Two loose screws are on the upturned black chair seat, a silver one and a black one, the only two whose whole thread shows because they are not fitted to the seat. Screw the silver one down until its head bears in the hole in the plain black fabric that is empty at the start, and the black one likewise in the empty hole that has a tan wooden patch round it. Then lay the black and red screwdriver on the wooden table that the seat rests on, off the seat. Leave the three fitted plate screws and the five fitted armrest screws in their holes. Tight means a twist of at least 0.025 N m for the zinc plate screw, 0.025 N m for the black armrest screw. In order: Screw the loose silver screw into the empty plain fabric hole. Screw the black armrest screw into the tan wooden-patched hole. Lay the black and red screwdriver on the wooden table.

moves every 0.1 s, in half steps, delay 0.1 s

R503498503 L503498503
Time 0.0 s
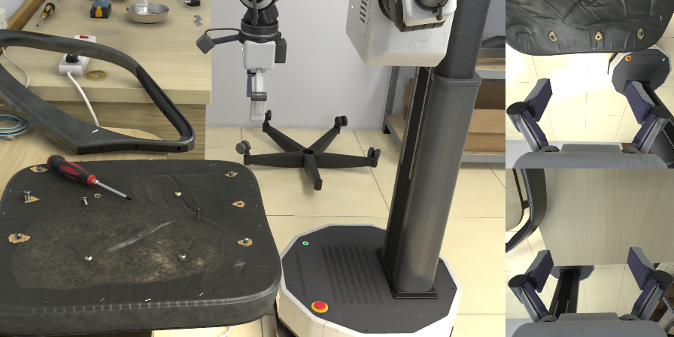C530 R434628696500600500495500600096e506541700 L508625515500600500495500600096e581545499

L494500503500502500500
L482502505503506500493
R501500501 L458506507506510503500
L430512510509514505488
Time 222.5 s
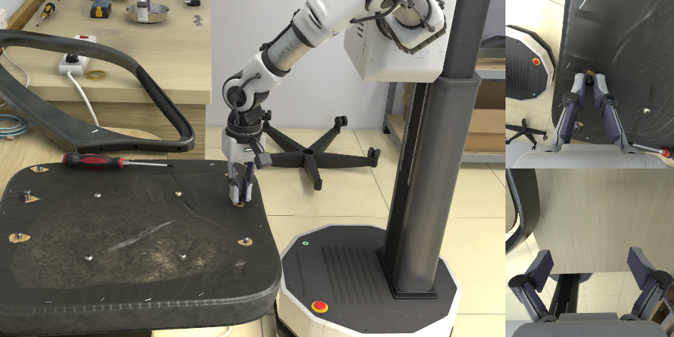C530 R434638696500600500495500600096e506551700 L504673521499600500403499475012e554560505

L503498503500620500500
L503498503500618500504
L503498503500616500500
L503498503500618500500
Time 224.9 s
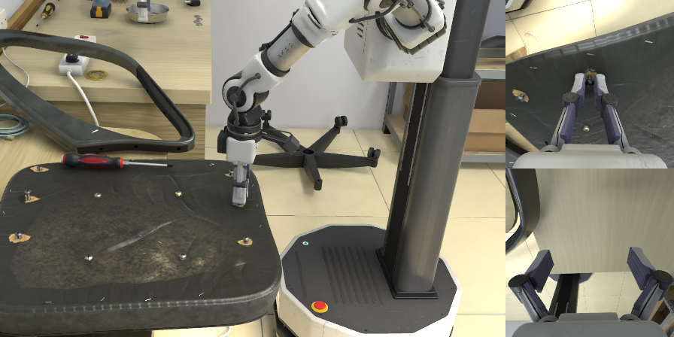C530 R434638696500600500495500600096e506551700 L504673521500600500479500402012e554560505

hold
L503498503500452500510
L503498503500408500508
L503498503500390500500
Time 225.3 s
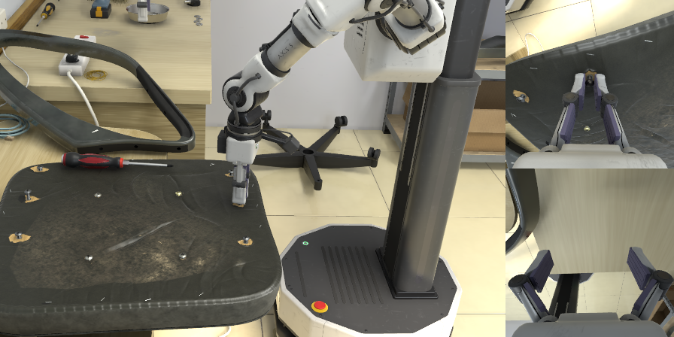C530 R434638696500600500495500600096e506551700 L504673521500600500490500400012e554560505

L503498500500390500500
L503498500500390500500
L503496503500392500500
L503496503500390500500
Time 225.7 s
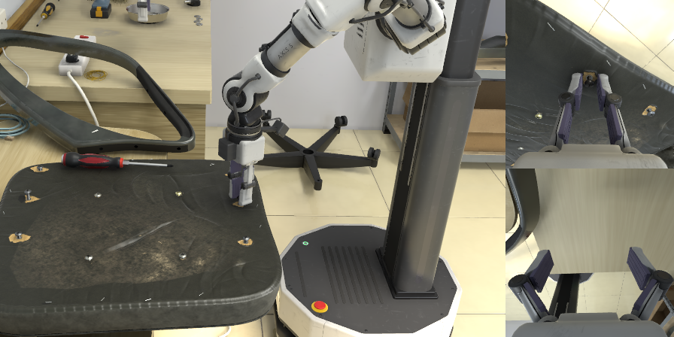C530 R434638696500600500495500600096e506551700 L504673521500600500566500425020e554560505

L503498503500390500500
L501498501500390500500
L501498501499392499500
L504498501500392500500
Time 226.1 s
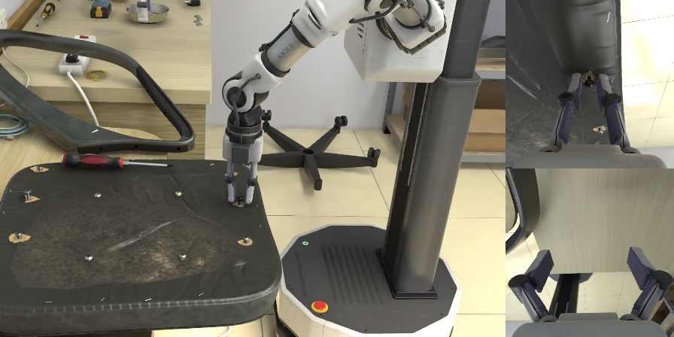C530 R434638696500600500495500600096e506551700 L504673522500600500600500498020e554560505

L504498501500390500500
L504496501500390500500
L501496501500390500500
L501498501500390500500
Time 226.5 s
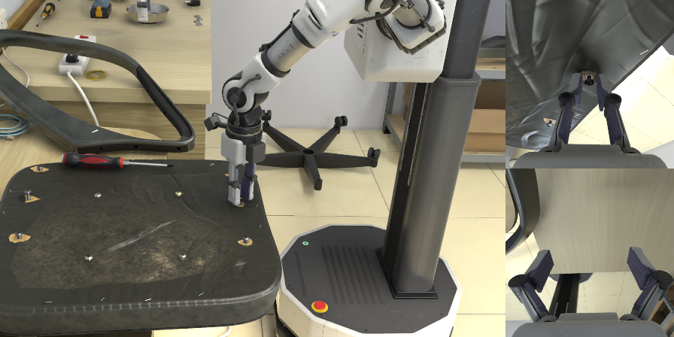C530 R434638696500600500495500600096e506551700 L504673521500600501570499572020e554560505

L503498503500390500500
L503498503500390500500
L503498503500390500500
L501498501500390500500
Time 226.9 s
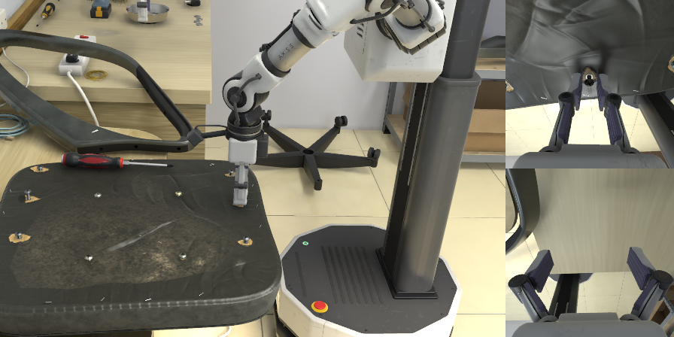C530 R434638696500600500495500600096e506551700 L504673522500600501495499600020e554560505

L501498501500390500500
L504498501500390500500
L504496501500390500500
L503496503500390500500
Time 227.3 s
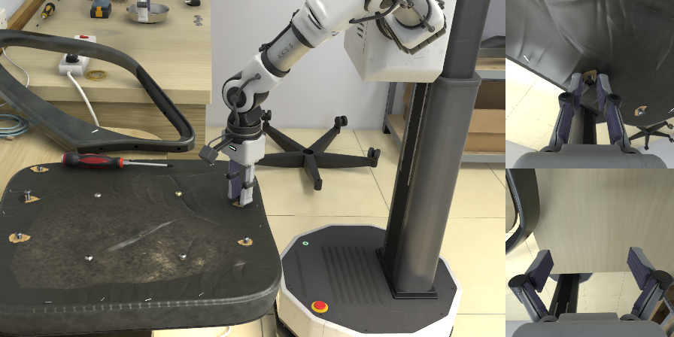C530 R434638696500600500495500600096e506551700 L504673522500600500423500564020e554560505

L501498501500390500500
L501498501499390501500
L503498500499392501500
L504498501500392500500
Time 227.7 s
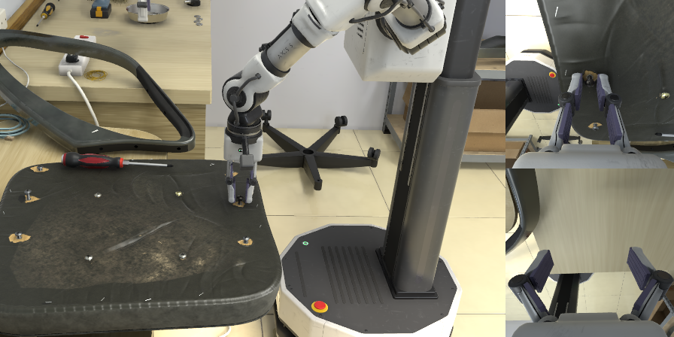C530 R434638696500600500495500600096e506551700 L504673522500600500401500487020e554560505

L503498503501398501500
L503496503500436500500
L503496503500478500500
L501498501
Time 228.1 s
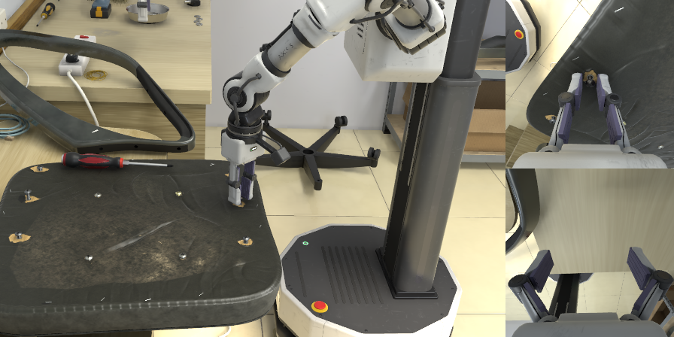C530 R434638696500600500495500600096e506551700 L504673522500600500431500427020e554560505

hold
hold
hold
L504496501499548501487
L504496501499598501500
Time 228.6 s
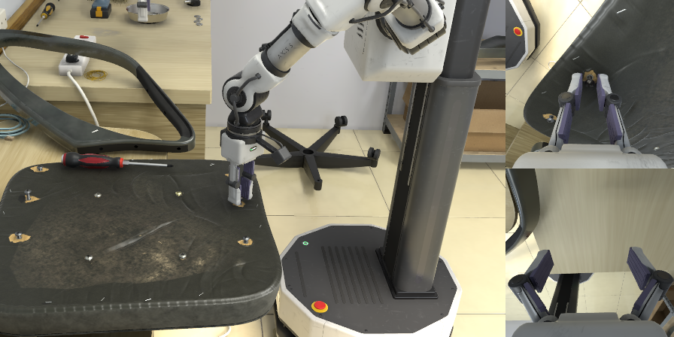C530 R434638696500600500495500600096e506551700 L504673522500600500432500427020e554560505

L503498503500616500500
L503498503499616499500
L503498503500618500500
L503498503500620500500
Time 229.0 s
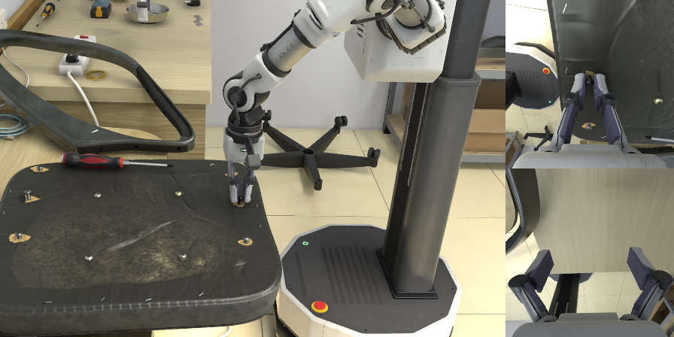C530 R434638696500600500495500600096e506551700 L504673521499600500400499497012e554560505

L503498503500618500504
L503498503499618499500
L503498503499618499500
L503498503500618500500
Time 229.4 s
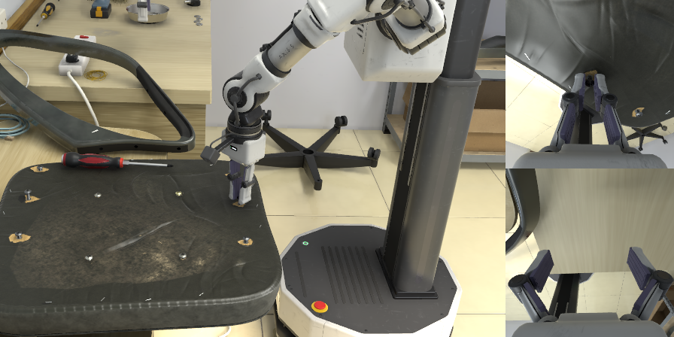C530 R434638696500600500495500600096e506551700 L504673521500600500435499576012e554560505

L506498503500618500500
L506498503500616500500
L504498501500616500500
L504498501500618500500
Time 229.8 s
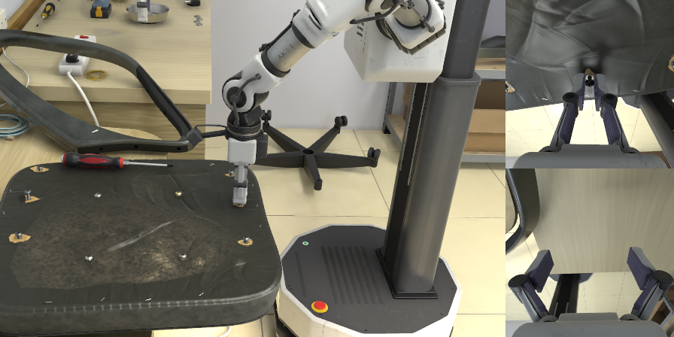C530 R433638696500600500495500600096e506551700 L504673521500600501517499599012e554560505

L504498501500620500500
L504498501497618500500
L504498501497618500500
L504498501500618500500
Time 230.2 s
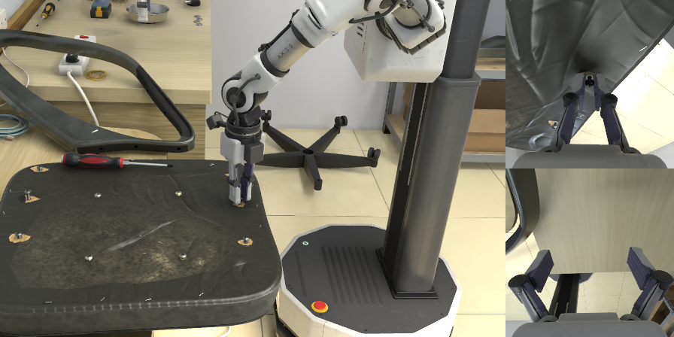C530 R434638696500600500495500600096e506551700 L504673522500600500587499549012e554560505

L504498501500618500500
L504498501500618500500
L504498501500618500500
L504498501500618500500
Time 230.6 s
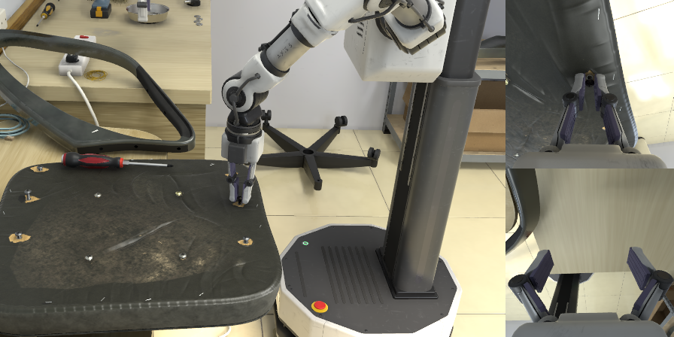C530 R434638696500600500495500600096e506551700 L504673522501600500593500463012e554560505

L504498501499618501500
L504498501499616501500
L504498501500616500500
L503498503499610499500
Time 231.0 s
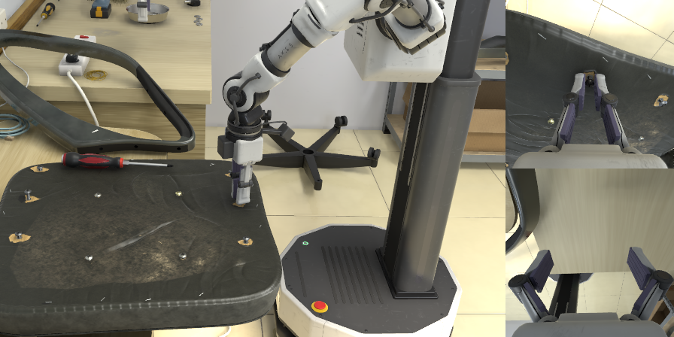C530 R434638696500600500495500600096e506551700 L504673522500600499530500405012e554560505

L503498503500570500500
L503498503500526500500
hold
hold
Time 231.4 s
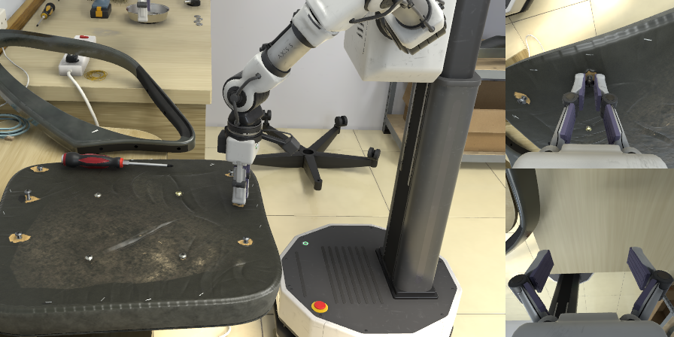C530 R434638696500600500495500600096e506551700 L504673521500600499478499402012e554560505

L504498501500450500510
L504498501500400500508
L503498503500382500500
L501498501500382500500
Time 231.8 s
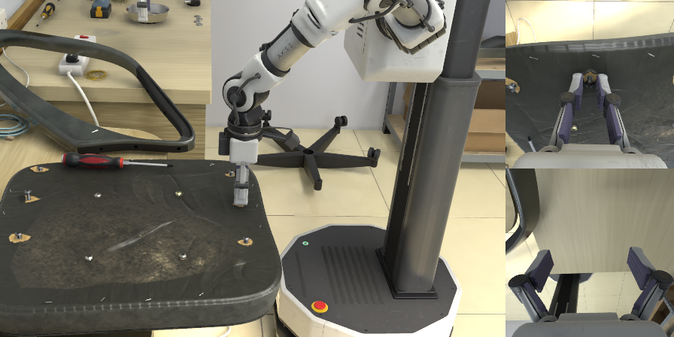C530 R434638696500600500495500600096e506551700 L504673522500600499514499401020e554560505

L501498501500384500500
L503498500500384500500
L504498501500382500500
L503496503500382500500
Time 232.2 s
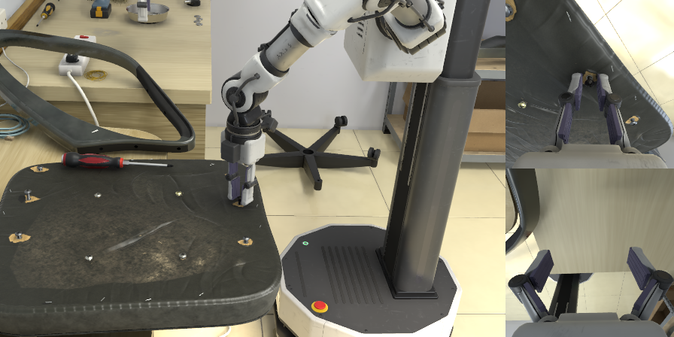C530 R434638696500600500495500600096e506551700 L504673521501600500585499448020e553560505

L503496503499384501500
L501498501499382501500
L503498503500382500500
L503498503500382500500
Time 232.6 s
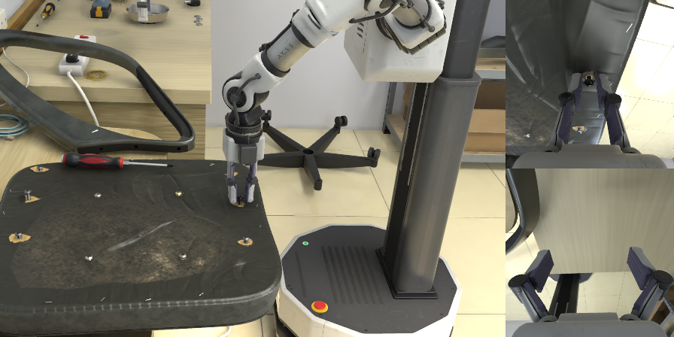C530 R434638696500600500495500600096e506551700 L504673522500600500595500532020e554560505

L503498500500382500500
L503498500500382500500
L503498503500382500500
L503498503500384500500
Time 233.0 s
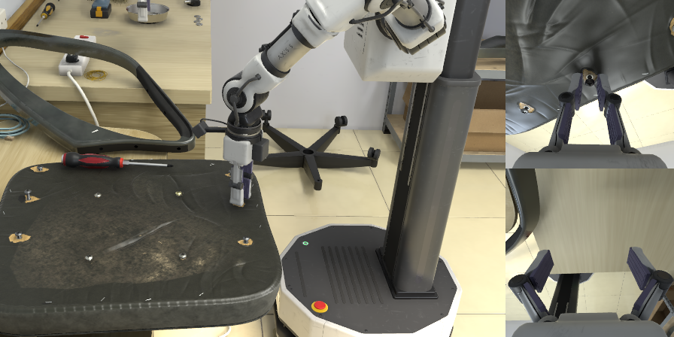C530 R434638696500600500495500600096e506551700 L504673521500600500534500594020e554560505

L503496503500382500500
L501496501501382501500
L503498500501384501500
L504498501500382500500
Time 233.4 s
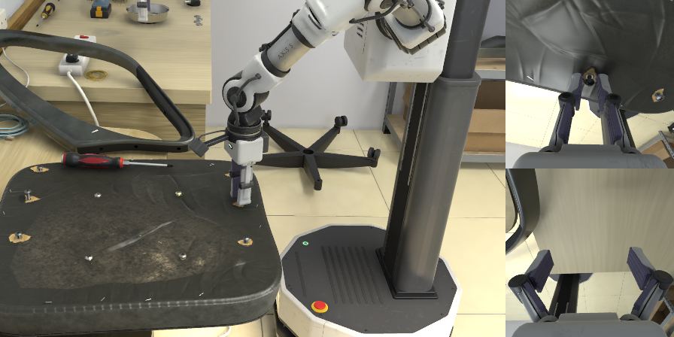C530 R434638696500600500495500600096e506551700 L504673522500600501449499586020e554560505

L503498503500382500500
L503498503500382500500
L501498501500382500500
L501496501500382500500
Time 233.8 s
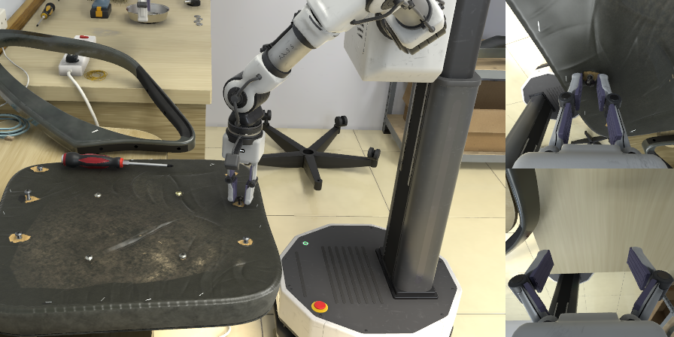C530 R434638696500600500495500600096e506551700 L504673522500600500401500515020e554560504

L503496500500382500500
L504498501500392500500
L503498503499432501500
L503498503499474501500
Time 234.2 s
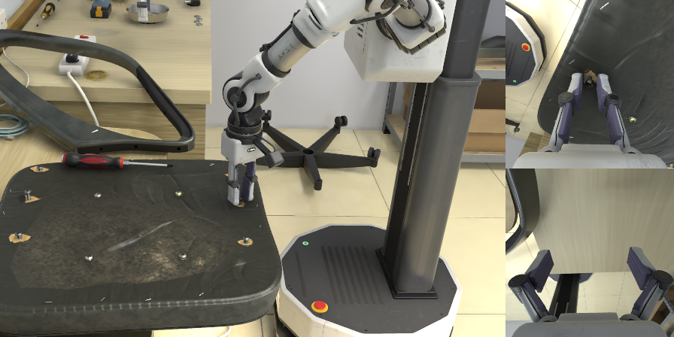C530 R434638696500600500495500600096e506551700 L504673521500600500424500435020e554560505

hold
hold
L501498501500550500487
L501498501500600500500
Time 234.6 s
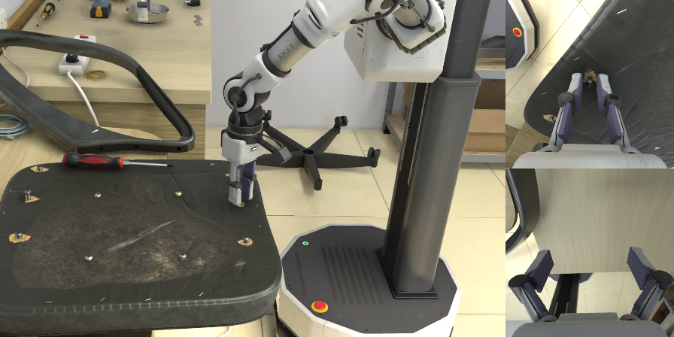C530 R434638696500600500495500600096e506551700 L504673522499600500432499427020e554560505

L501496501500618500500
L504496501500618500500
L504496501500618500500
L504496501499618499500
